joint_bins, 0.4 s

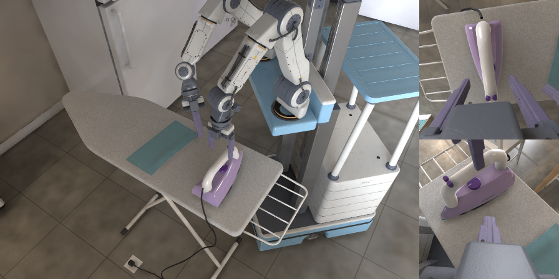R joints -32 36 105 58 39 -105, 624 184 1033, -9 57 -82, 100 3 -9, 0. L joints 23 11 128 0 40 20, 569 310 1067, 0 0 -100, 68 -73 0, 70. Torso joints 793. Camera 731 1100 2035, -10 -66 -75, -98 19 -3

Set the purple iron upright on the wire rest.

124 143 123 168 146 61 0 128 128 128 128 128 128 223 128
